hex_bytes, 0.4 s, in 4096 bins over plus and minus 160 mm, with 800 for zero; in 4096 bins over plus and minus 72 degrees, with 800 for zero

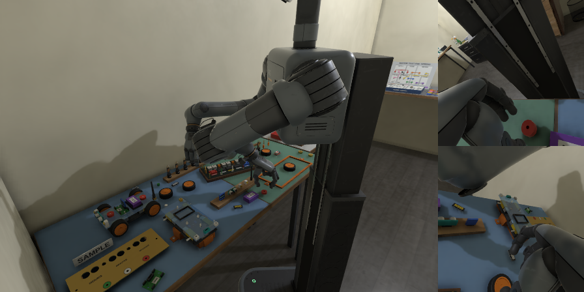R -117 510 929, 0 100 -1, -10 -1 -99, 31, tips 17 14 109, 27 79 110, 6 44 75, -13 40 67. L 178 593 866, 0 100 1, -100 0 9, 38, tips 17 -20 123, 26 -74 124, 6 -74 125, -13 -40 67. Base. Camera 632, -1 42 91, 100 4 0

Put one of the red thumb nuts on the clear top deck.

800800800800800800AC680080080080080080080080080080080080087B8208677FB80E7FE9AC800800800800800800800800800800800800800800800
